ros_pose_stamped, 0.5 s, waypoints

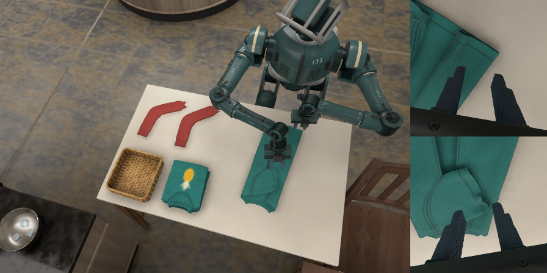R 538 -5 92, 33 13 -93, -22 97 6, 34. L 308 62 81, 0 -3 -100, -21 98 -3, 34. Base. Camera 1095 -58 1407, -42 -20 -88, -28 96 -8
right_pose: {position: {x: 0.5384, y: -0.0046, z: 0.0918}, orientation: {x: -0.101, y: 0.978, z: 0.050, w: 0.174}}
right_gripper: {position: 0.0345}
left_pose: {position: {x: 0.3076, y: 0.0622, z: 0.0807}, orientation: {x: 0.105, y: -0.994, z: 0.014, w: 0.004}}
left_gripper: {position: 0.0338}
base: {forward: 0.0000, left: 0.0000, turn_left: 0.000}

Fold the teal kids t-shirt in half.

right_pose: {position: {x: 0.4688, y: -0.0869, z: 0.1002}, orientation: {x: -0.328, y: 0.936, z: 0.034, w: 0.124}}
left_pose: {position: {x: 0.3105, y: 0.1020, z: 0.0852}, orientation: {x: 0.358, y: -0.933, z: 0.039, w: 0.020}}
base: {forward: -0.0001, left: 0.0000, turn_left: 0.000}
